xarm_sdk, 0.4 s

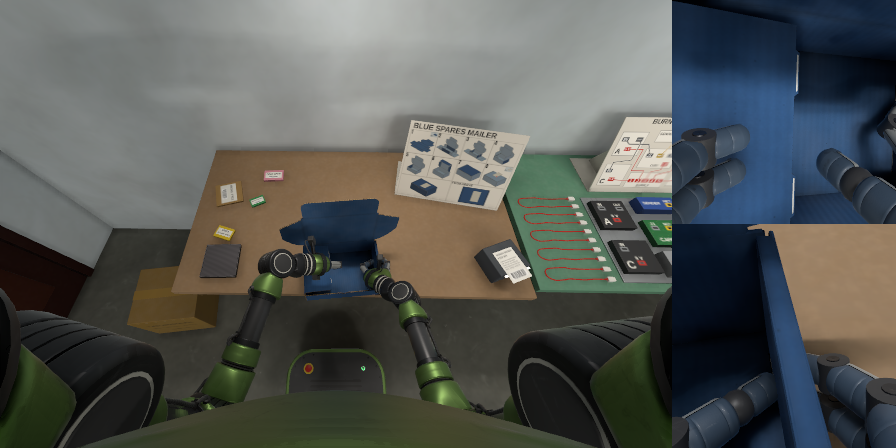R 470 -142 846, 75 -8 -66, -4 -100 8, 3, tips 0 -11 142, 12 10 146, -12 10 146. L 416 34 930, 28 -21 -94, 3 -97 23, 41, tips 0 29 145, 12 -29 146, -12 -30 146. Base. Head 0 60. Camera 96 1 1771, 50 0 -87, 0 -100 0
right.set_servo_cartesian([470.3, -141.9, 845.6, 173.1, -48.6, 3.0])
right.set_gripper_position(21)
right.move_thumb(0.0, -10.5, 141.7)
right.move_index(11.5, 9.5, 145.9)
right.move_middle(-11.5, 9.9, 145.7)
left.set_servo_cartesian([415.7, 34.4, 930.0, 166.3, -15.7, 5.3])
left.set_gripper_position(278)
left.move_thumb(0.0, 28.6, 145.4)
left.move_index(11.5, -28.9, 146.4)
left.move_middle(-11.5, -30.4, 146.3)
base.move(0.0, 0.0, 0.0)
head.move(-0.1, 60.1)

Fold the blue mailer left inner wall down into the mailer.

right.set_servo_cartesian([468.4, -141.5, 839.0, 174.3, -49.7, 2.9])
right.set_gripper_position(0)
right.move_thumb(0.0, 3.0, 135.7)
right.move_index(11.5, -7.4, 138.7)
right.move_middle(-11.5, -6.2, 138.6)
left.set_servo_cartesian([412.6, 58.4, 924.3, 173.4, -15.9, 5.4])
left.set_gripper_position(94)
left.move_thumb(0.0, 17.1, 145.4)
left.move_index(11.5, -17.4, 146.5)
left.move_middle(-11.5, -15.5, 146.6)
base.move(0.0, -0.1, 0.0)
